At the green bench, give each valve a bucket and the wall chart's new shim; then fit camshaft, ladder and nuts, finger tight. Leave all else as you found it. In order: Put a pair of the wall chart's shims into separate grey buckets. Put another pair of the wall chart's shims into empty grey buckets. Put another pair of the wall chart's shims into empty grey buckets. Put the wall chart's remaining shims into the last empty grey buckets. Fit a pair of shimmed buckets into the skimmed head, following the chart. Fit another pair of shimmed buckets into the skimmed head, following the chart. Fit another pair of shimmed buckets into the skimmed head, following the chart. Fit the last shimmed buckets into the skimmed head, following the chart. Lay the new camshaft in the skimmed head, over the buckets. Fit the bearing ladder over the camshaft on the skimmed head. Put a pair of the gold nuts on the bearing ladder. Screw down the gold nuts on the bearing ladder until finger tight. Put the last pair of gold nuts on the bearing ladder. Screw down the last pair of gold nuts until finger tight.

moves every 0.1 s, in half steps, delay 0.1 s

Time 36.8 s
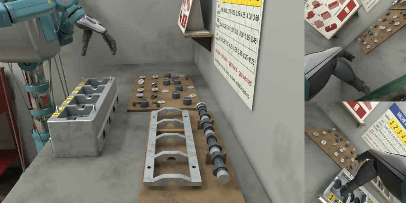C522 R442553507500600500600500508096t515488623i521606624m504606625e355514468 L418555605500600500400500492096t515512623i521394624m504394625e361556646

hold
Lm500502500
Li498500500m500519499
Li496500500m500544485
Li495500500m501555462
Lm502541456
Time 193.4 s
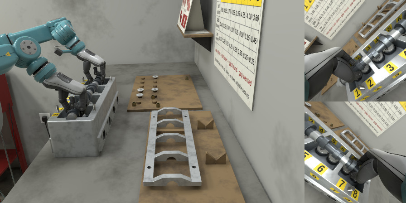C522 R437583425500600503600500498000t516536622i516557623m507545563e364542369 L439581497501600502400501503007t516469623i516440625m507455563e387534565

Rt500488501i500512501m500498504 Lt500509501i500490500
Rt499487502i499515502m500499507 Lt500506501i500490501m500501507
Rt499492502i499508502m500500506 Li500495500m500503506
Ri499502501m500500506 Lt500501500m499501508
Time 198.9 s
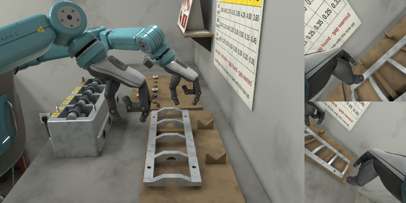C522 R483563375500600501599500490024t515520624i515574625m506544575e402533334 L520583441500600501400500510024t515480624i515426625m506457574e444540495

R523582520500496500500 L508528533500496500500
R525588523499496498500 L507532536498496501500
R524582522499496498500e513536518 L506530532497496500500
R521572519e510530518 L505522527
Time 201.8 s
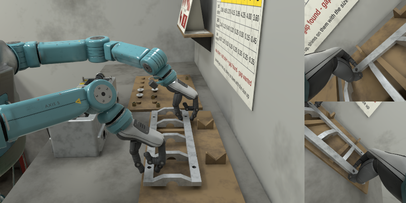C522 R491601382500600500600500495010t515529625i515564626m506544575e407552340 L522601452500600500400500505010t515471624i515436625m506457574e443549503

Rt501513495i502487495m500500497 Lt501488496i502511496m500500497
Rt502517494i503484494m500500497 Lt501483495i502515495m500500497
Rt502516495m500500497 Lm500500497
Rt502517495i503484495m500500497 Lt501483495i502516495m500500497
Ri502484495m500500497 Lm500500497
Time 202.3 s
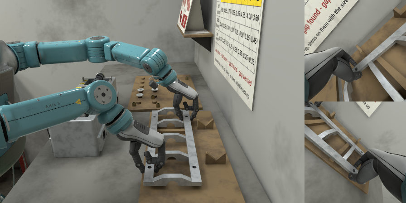C522 R491601382500600500600500495007t515531623i516562624m506544571e407552340 L522602452500600500400500505007t515469624i516437624m506457571e443549502

Rm500500497 Lm500500497
R501498502m500500497 L498498501m500500497
hold
Rm500500497 Li503517494m500500497
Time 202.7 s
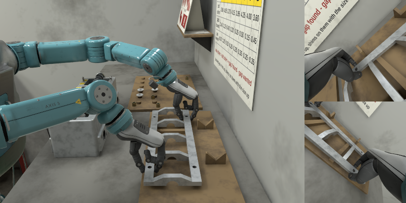C522 R491601382500600500600500495007t516531624i516562625m506544567e407552340 L522601452500600500400500505007t515468624i516437625m506456567e443549503

hold
Rm500500497
R498490501 L499490498t502484494m500499498
R498474501 L497474500
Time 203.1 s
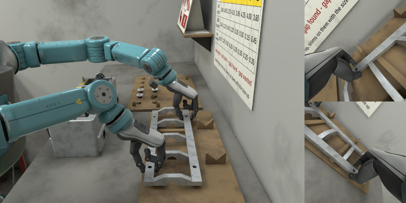C522 R491601382500600500600500495007t516531624i516562625m506544564e407552340 L522601453500600500400500505007t515468624i516437625m506456564e443549503

R488450508 L491450505e496470514
R472430519499502498500e496458493 L476430515500502500500
R454422532499504498500e491452489 L461422528500504500500
R437426547500504500500e492456491 L449426539500506500500
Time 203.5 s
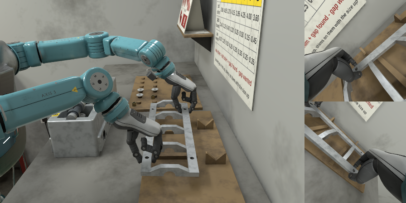C522 R489593384500600500600500494007t515531624i516563625m506544563e407547339 L520593454500600500400500505007t515468623i516437625m506455563e442544506

R427434553501506502500e493458495 L441434545500506500500
R425436554500506500500e495456504 L439438545500506500500
R425432554500506500500e497458508 L439434545498506501500
R422434557500506500500e500456518 L437434547498506501500
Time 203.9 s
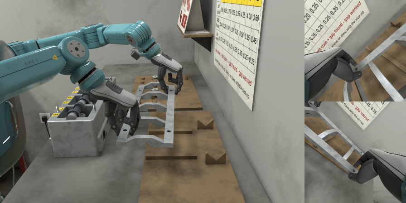C522 R475579394501600500600499490007t515531624i516563625m506544563e405538338 L509579463501600500400501510007t516468623i516437625m506455563e436538521

R427440553500506503500e499456520 L440440544501506502500
R431442549500506503500 L445442540501506502500
R443452541500504500500 L454452532
R461464528 L470466523498504501500
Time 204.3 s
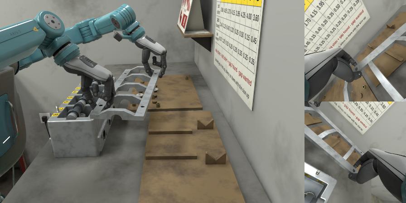C522 R459566405500600500599500486007t515531624i516563625m506544563e405529341 L496566472501600500401501514007t516468623i516437625m506455563e428534533

R478478517500502500500 L484480512
L493490504
hold
hold
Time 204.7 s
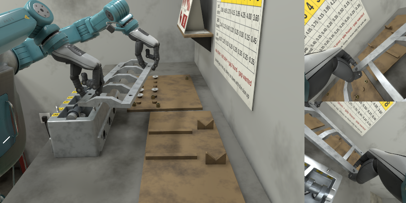C522 R453561409501600500599499484007t515531624i516563625m506544563e405526344 L492562476500600499401500515007t515468623i516437625m506455563e425534536

hold
B495500502
B484497509
R494496502500500500500 B469494518
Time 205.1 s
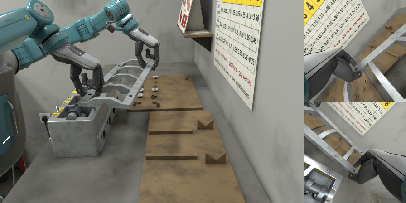C522 R453562409500600500599500485007t515531624i516563625m506544563e404526344 L491562476500600500401500515007t516468623i516437625m506455563e424534537

R491492502 B457491526
B451490529
R498496501 B452490529
B459491525
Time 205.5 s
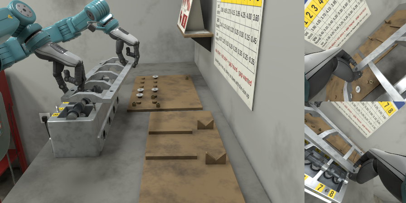C522 R437561419500600500600500492007t515531624i516563625m506544563e393526351 L470561489500600499400500508007t515468623i516437625m506455563e399534544

B471494517
B487498508
hold
L504500499501500502500
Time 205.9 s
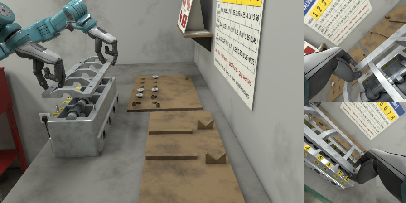C522 R423561426501600500600499497007t515531624i516563625m506544563e384526355 L452561497501600499400501502007t515468623i516437625m506455563e379534548

hold
hold
L497496500
hold
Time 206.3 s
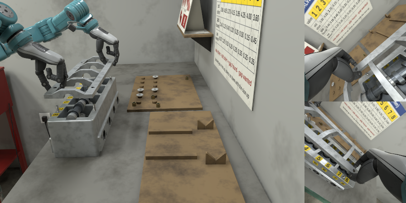C522 R424561426500600500600500497007t515531624i516563625m506544563e384526355 L453561497500600500400500502007t515468623i516437625m506455563e380534548

Lt503484495
hold
hold
hold
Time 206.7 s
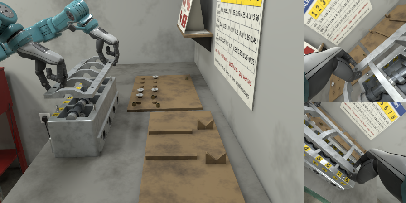C522 R424561426500600500600500497007t515531624i516563625m506544563e384526355 L453562497500600500400500502007t516468623i516437625m506455563e380534548

R496512498 L496512498
R495526497 L495526497
R495536497 L495536497
R497536497 L496536495
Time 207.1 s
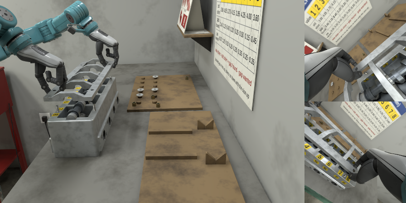C522 R424564425500600500600500497007t515531624i516563625m506544563e385527355 L453565497500600500400500503008t516468624i516437625m506455563e379535549

R499528498 L497528497
R497520500 L497520500
R497516500 L497516500
R500512500 L499512498
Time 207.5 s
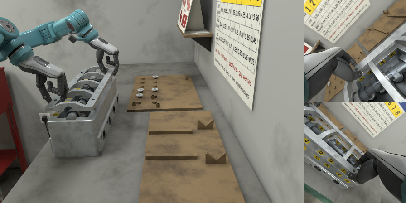C522 R423571425500600500600500497007t515531624i516563625m506544563e385531353 L453571496500600500400500502008t516468624i516437625m506455563e379538550

R500506500 L499506498
hold
hold
hold
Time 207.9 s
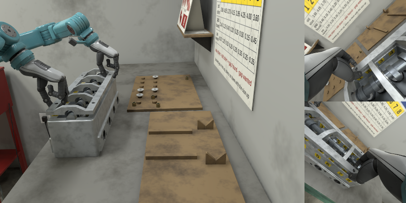C522 R423574425500600500600500497007t515531624i516563625m506544563e386532353 L453574496500600500400500503008t516468624i516437625m506455563e379539550

R498506501 L500506500
R498516501 L500516500
R500518500 L499518498
R500514500t503516495i502483494m500501500 L499512498
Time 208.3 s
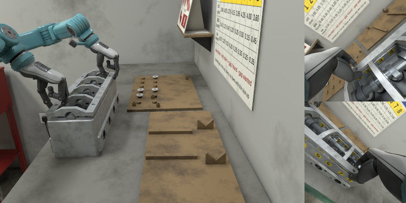C522 R423575425500600500600500497007t515531624i516563625m506544563e386533353 L453576496500600500400500503008t516468624i516437625m506455563e379539550

L499504498
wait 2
R498500501t501508498i501491498 L500500500t501492498i501509498
Rt500501500i500500501 Lt500501500i500501500
Rt500499500i500501500 Li500499500
Rt500498500i500501500 Lt500501500i500498500
Rt500498500i500501499 Lt500501500i500498500
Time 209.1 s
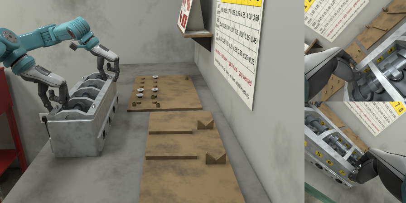C522 R423577425500600500600500497010t515530624i515565626m506545563e386535353 L453578496500600500400500503010t516470624i516435625m506455563e379540551

Rt500498500i500502500
hold
Ri500501500 Lt500502500m500500501
Rt500498500m500500502 Lt500503500m500501505
Ri500501500m500498507 Li500499500m500502507
R500500497m500499508 Lt500502500i499498500m500501507
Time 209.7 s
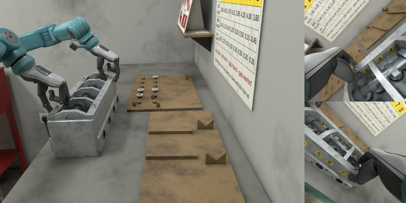C522 R423577425500600500600500497013t515528624i515567625m506545563e386535353 L453578496500600500400500503013t516472624i516434625m506456564e379540551

Ri500501500m500497505 Lm500500506
R502500499t501499501m500499504 Lm500499504
Rm500500502 Lm500500502
Rm500501502 Lm500500502
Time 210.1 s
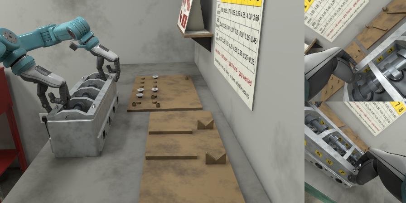C522 R423577425500600500600500497014t515526624i515568625m506542571e386535353 L453578496500600500400500503015t515474624i515432625m506457573e379540551

hold
R502494499500502500500t500501500i500498500m500501502 L498490501
R506484500500506500500 L498474501
R511468501500510500500 L499452493
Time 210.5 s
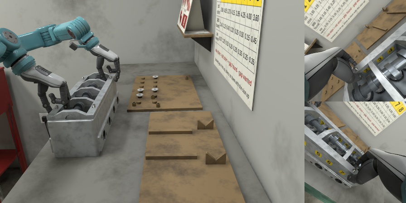C522 R424577425500600500600500497015t515526625i515568625m507543573e386535353 L452577496500600500400500503015t515474624i515431625m507457574e379540551

R516454500500516500500e497468518 L498430483e511466482
R519446497500518500500e496462522 L495430464t500499500i500501500
R518444500500518500500 L491446441t500493499i501508499m500500498
R516452500500516500500 L492470436t500499500i500502500m500499500
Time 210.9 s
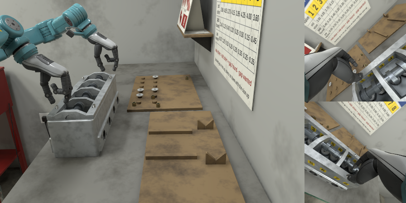C522 R427568425500600500599500486014t515526625i515567625m507544574e386529357 L452564493500600500400500503015t515474624i515432625m507457574e381534547

R513468500500512500500 L495488449t501492498i501508498m500500498
R508482501 L497496469t499503501i499497501m500500501
R503492500500502500500 Li499497501
Lt499505501
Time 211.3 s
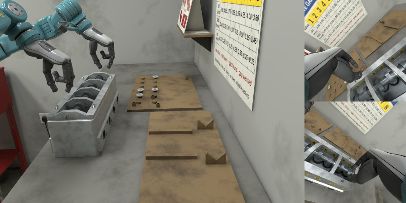C522 R429561425500600500598500478014t515526625i515567625m507544574e385525360 L451560482500600500400500502007t516469623i516438624m507457573e386531541

hold
L500502500
B500502500
B501508499
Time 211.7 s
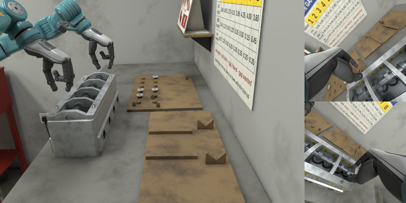C522 R429560425500600500597500478014t515526625i515567625m507544574e385525360 L451560481500600500400500503014t515473624i515434626m507457574e386531541

B503517497
B505526496
B506534494
B507541493
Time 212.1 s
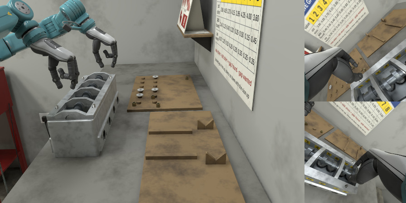C522 R432560432500600500597500477014t515526625i515567625m507544574e387525366 L454560488500600500400500503014t515473624i515434626m507457574e389531547

B508547492
B509553492
B510558491
B511562490
